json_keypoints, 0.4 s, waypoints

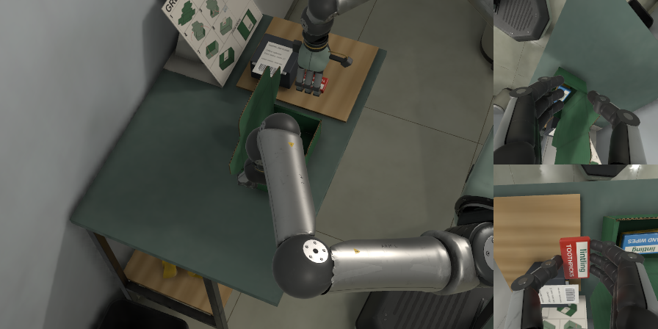R 595 -182 928, 0 -1 -100, -15 99 -1, 39, tips 0 -28 145, 23 29 146, 0 29 147, -23 28 147. L 532 187 1015, 11 -16 -98, 81 59 0, 36, tips 0 28 145, 23 -26 146, 0 -26 146, -23 -26 146. Base. Camera 140 826 2371, 29 -42 -86, -87 -49 -5
{"right": {"points": [594.9, -181.0, 1047.7, 599.7, -211.0, 927.9, 591.1, -152.3, 927.6], "thumb": [0.0, -28.5, 144.8], "index": [23.0, 29.1, 146.4], "middle": [0.0, 28.5, 146.6], "ring": [-23.0, 28.2, 146.6]}, "left": {"points": [518.7, 205.9, 1132.4, 555.1, 203.0, 1014.7, 509.9, 170.0, 1014.9], "thumb": [0.0, 27.7, 144.8], "index": [23.0, -26.3, 146.3], "middle": [0.0, -25.9, 146.3], "ring": [-23.0, -26.0, 146.4]}, "base": [0.0, 0.0, 0.000]}

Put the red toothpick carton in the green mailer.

{"right": {"points": [595.2, -22.0, 1031.5, 598.8, -44.6, 911.6, 592.4, -0.7, 911.4], "thumb": [0.0, -14.9, 140.9], "index": [23.0, 20.1, 144.5], "middle": [0.0, 18.6, 144.6], "ring": [-23.0, 19.0, 144.6]}, "left": {"points": [518.7, 206.7, 1132.3, 555.2, 203.8, 1014.6, 509.9, 170.8, 1014.8], "thumb": [0.0, 27.9, 144.8], "index": [23.0, -26.6, 146.3], "middle": [0.0, -25.8, 146.4], "ring": [-23.0, -26.3, 146.5]}}
